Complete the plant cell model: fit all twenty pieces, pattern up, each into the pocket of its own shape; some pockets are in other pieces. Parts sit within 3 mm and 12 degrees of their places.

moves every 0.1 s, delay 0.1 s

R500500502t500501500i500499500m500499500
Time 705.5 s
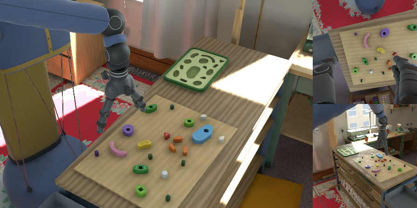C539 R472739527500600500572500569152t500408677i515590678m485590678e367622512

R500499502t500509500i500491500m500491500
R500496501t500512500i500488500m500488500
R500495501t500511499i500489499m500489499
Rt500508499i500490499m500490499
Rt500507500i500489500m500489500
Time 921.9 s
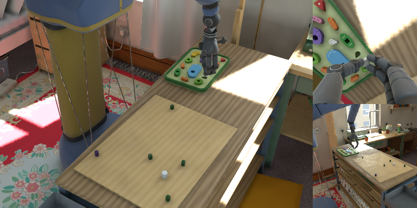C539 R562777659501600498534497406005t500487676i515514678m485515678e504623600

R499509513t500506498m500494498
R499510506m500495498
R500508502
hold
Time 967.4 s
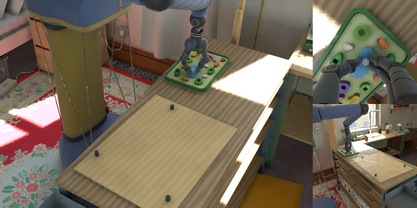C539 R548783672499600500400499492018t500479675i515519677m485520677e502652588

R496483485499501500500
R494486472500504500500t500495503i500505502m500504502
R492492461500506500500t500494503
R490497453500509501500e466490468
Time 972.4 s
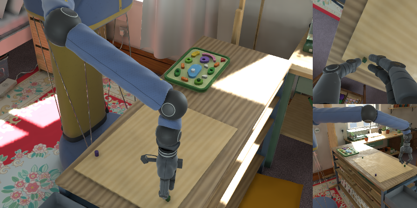C539 R513781480499600500515500599018t500479677i515520678m485520678e429659541

R500514501499499500500
R499511501
R499506502
R499502502
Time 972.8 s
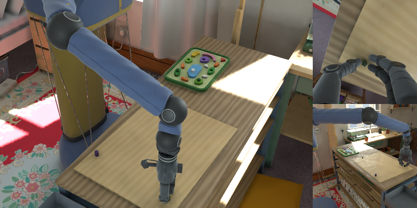C539 R513786480499600500515500599018t500479677i515520678m485520678e430662541

R500501502
hold
hold
R499500501
hold
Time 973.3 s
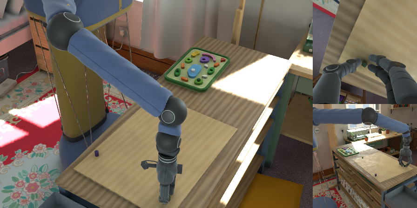C539 R513787480499600499515501599018t500479677i515520678m485520678e430662541

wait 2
Rt500505500i500495500m500495500
hold
Rt500506500i500495500m500495500
Rt500506500i500495500m500495500
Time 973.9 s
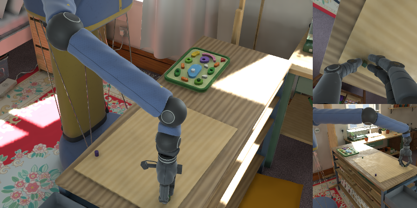C539 R513787480499600499515501599012t500482677i515517678m485517678e430662541

Rt500505500i500495500m500495500
Rt500500499i500495500m500499500
Rt500499499i500495500m500500499
Rt500504499i500499500m500497499
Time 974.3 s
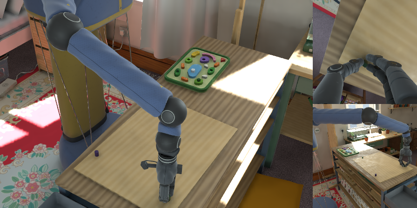C539 R513787480499600499515501599005t500486677i515511678m485514679e430662541

Rt500507498i500498498m500495498
Rt500508498i500498498m500494498
Rm500493498
hold
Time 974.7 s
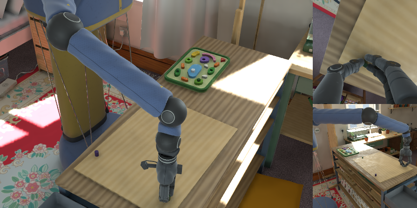C539 R513787480499600499515501599001t500487677i515508677m485515678e430662541

Rt500505498
Rm500492497
hold
R500496502
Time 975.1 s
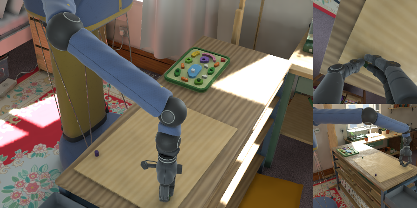C539 R513787480499600499515501599001t500488676i515507676m485515679e430662541

R500489502
R500480504
R501474510e498481500
R503475521500499500500
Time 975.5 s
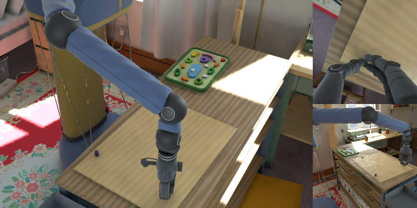C539 R513783480499600499515501599001t500488676i515507676m485515679e428660541

R505481534500497500500
R506489547501494500500
R509495556501490500500
R510499562501487501500
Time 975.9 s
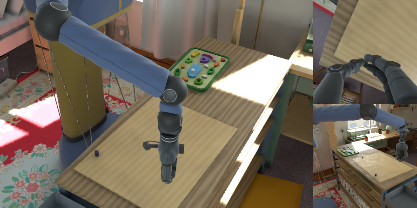C539 R515774493500600499510501599001t500488676i515507676m485515679e421653540

R511500567501486501500e497492500
R511500568501485500500e500490501
R511500569501484500500
R510501568501484500500
